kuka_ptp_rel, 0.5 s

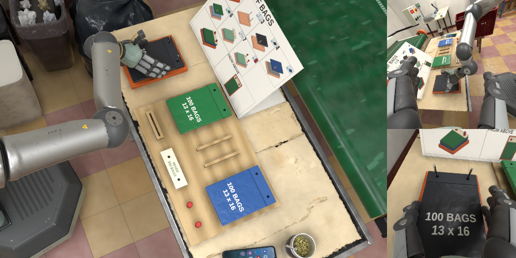R joints 69 11 -91 79 -53 -69 -133, 690 -17 822, 77 -15 -62, -9 -99 14, 126, tips 0 -73 144, 23 78 144, 0 78 144, -23 69 146. L joints 72 56 -52 94 -65 41 121, 566 140 1128, 2 -91 -41, -93 14 -35, 126, tips 0 76 145, 23 -74 147, 0 -74 147, -23 -74 147. Torso joints 701. Base. Camera 281 -616 2013, 29 24 -93, 82 -55 12

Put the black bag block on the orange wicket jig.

R: PTP_REL {A1 -1.66, A2 1.81, A3 9.75, A4 4.13, A5 -10.03, A6 -3.64, A7 1.04}
R: SET_thumb({thumb_x 0.0, thumb_y -7.4, thumb_z -2.2})
R: SET_index({index_x 0.0, index_y 4.5, index_z -2.7})
R: SET_middle({middle_x 0.0, middle_y 3.9, middle_z -2.5})
R: SET_ring({ring_x 0.0, ring_y 8.7, ring_z -0.2})
L: PTP_REL {A1 0.04, A2 -0.01, A3 0.04, A4 0.08, A5 -0.01, A6 -0.05, A7 0.11}
